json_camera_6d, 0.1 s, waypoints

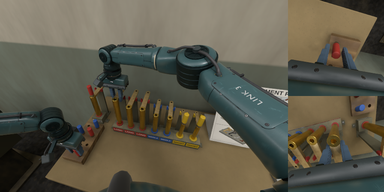R -126 11 565, 0 78 63, -97 -15 18, 24. L -286 233 504, 0 77 64, -97 -14 18, 34. Base. Camera 577, 0 -77 -64
{"right": {"position": [-0.126, 0.011, 0.565], "rotation": [-0.237, 0.609, -0.757, -0.972, -0.151, 0.182], "gripper": 0.024}, "left": {"position": [-0.286, 0.233, 0.504], "rotation": [-0.226, 0.628, -0.745, -0.974, -0.142, 0.176], "gripper": 0.034}, "base": [0.000, 0.000, 0.000]}

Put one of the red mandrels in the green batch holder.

{"right": {"position": [-0.126, 0.008, 0.563], "rotation": [-0.230, 0.617, -0.752, -0.973, -0.153, 0.172], "gripper": 0.000}, "left": {"position": [-0.286, 0.234, 0.504], "rotation": [-0.226, 0.630, -0.743, -0.974, -0.141, 0.176], "gripper": 0.000}, "base": [0.000, 0.000, 0.000]}
